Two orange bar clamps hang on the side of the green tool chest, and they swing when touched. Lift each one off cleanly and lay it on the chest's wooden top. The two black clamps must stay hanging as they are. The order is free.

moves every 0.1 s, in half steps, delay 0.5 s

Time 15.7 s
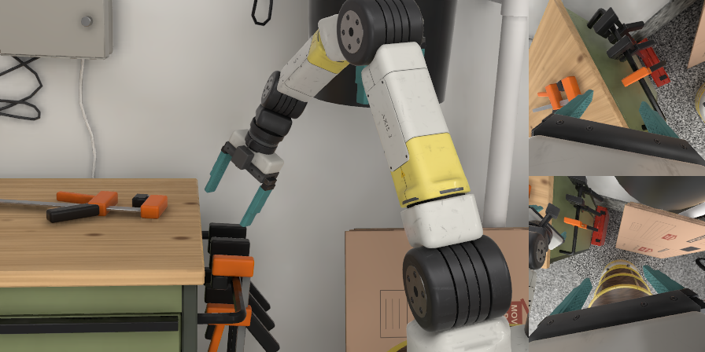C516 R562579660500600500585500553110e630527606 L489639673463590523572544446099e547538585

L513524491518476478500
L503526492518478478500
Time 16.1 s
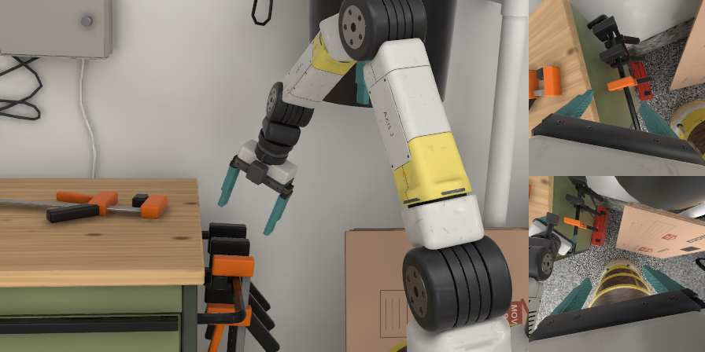C516 R562579660500600500585500553110e630527606 L497644671472591530587537467099e547536581

L484532500518476478500
L484532503517478480500
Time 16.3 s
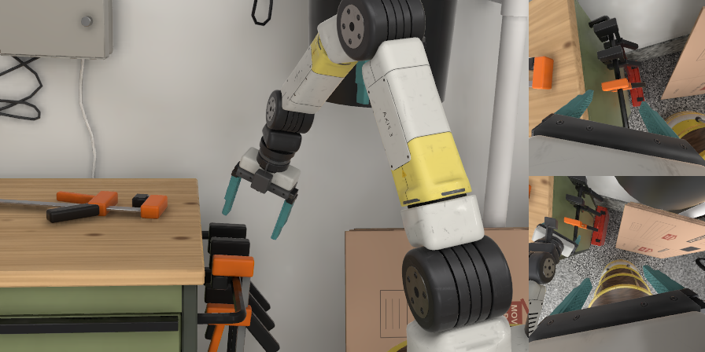C516 R562579660500600500585500553110e630527606 L499647670477591534592532478099e545536580

L490526506514482482500
L495518507511488488500
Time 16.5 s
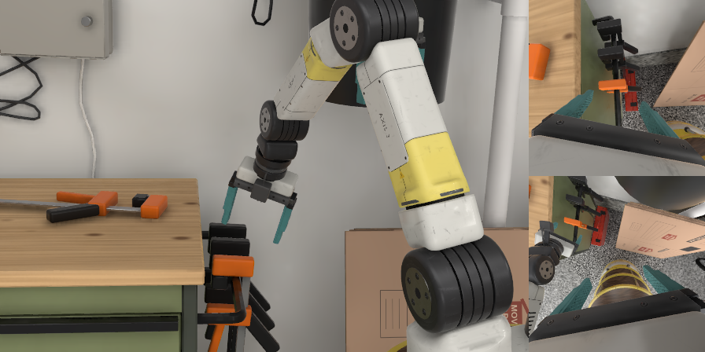C516 R562579660500600500585500553110e630527606 L498650670481590539596525488099e542536579

L500508503506494495500
hold
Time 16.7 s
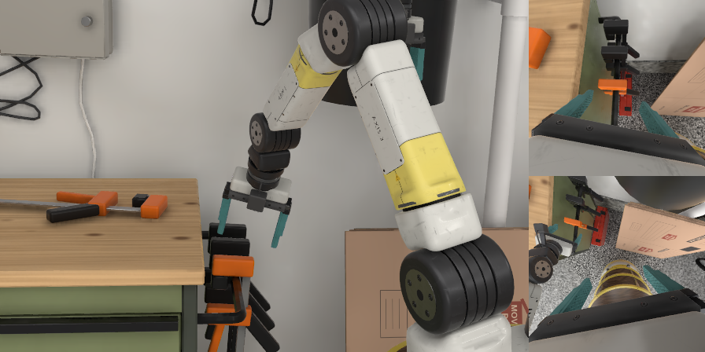C516 R562579660500600500585500553110e630527606 L496654670485589543598518499099e537538578

hold
hold
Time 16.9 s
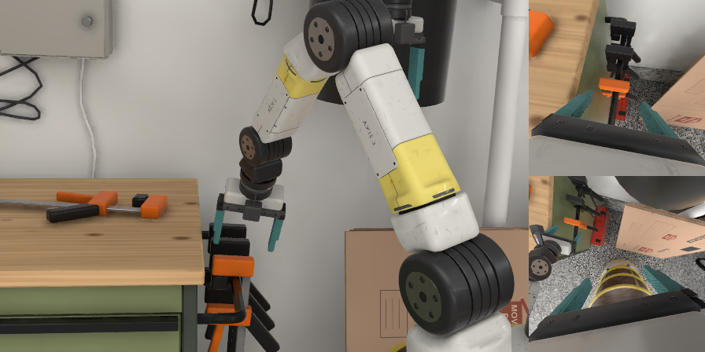C516 R562579660500600500585500553110e630527606 L495657671487587547599511507099e532540578

L494508505
L485520513
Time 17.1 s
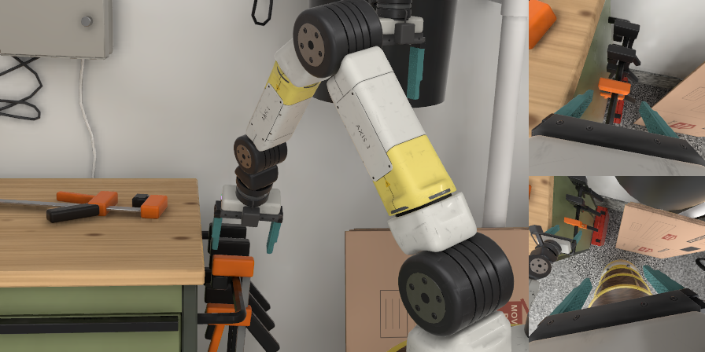C516 R562579660500600500585500553110e630527606 L494659671488587549599508510099e530541578

L485534519
L487542522
L491544524
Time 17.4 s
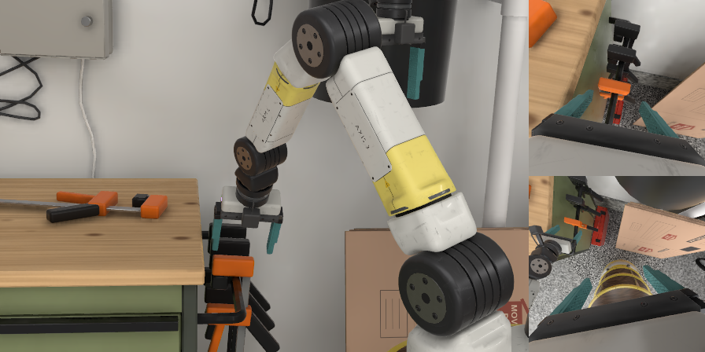C516 R562579660500600500585500553110e630527606 L495659671488586549599508510099e530541578

L494540524
L497538521
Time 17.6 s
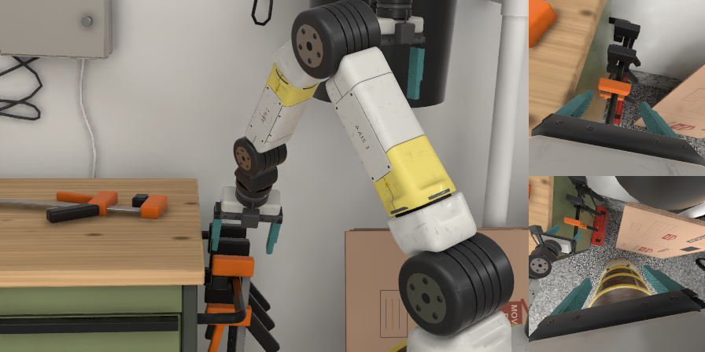C516 R562579660500600500585500553110e630527606 L493660672488586549599508510099e528543580

L497534518
L498528515
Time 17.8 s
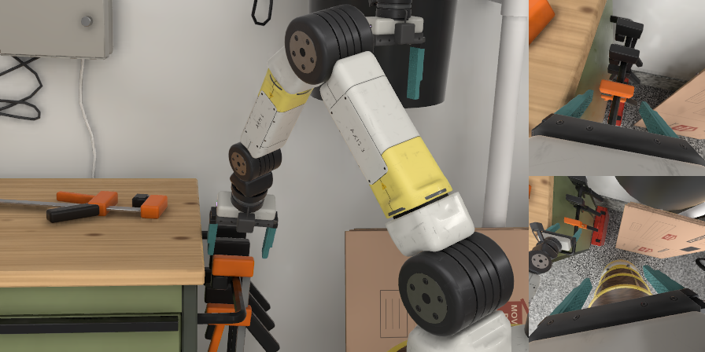C516 R562579660500600500585500553110e630527606 L492665675488587549599508510099e526546583

L498522513
L500512506
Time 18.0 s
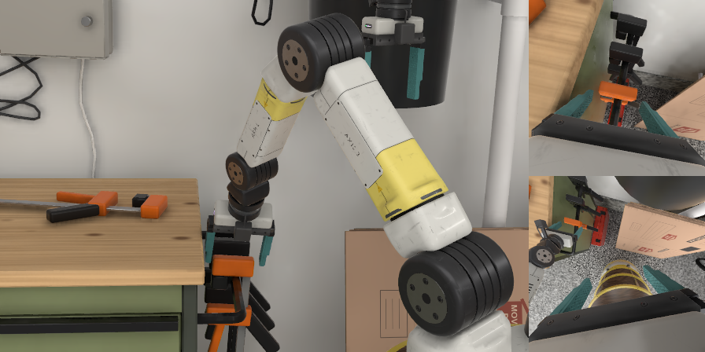C516 R562579660500600500585500553110e630527606 L491670677488587549599508510099e524550587

hold
hold
